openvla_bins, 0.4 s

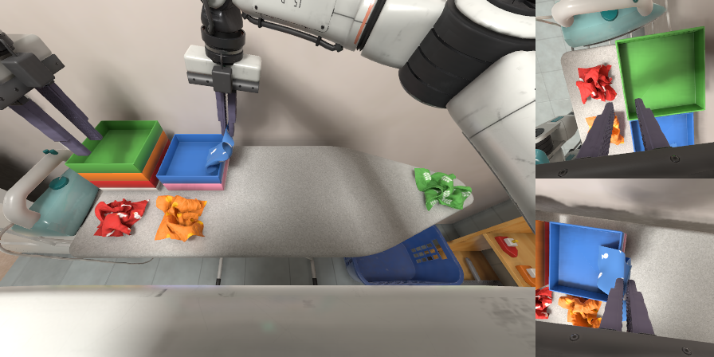R -99 -122 447, -15 56 81, 99 9 12, 6. L -379 -76 373, 0 58 82, 0 -82 58, 35. Base. Head 0 55. Camera 1342, 0 -57 -82

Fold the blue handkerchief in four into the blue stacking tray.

109 131 134 127 122 131 13 128 128 128 128 128 128 69 128 128 128 128 128
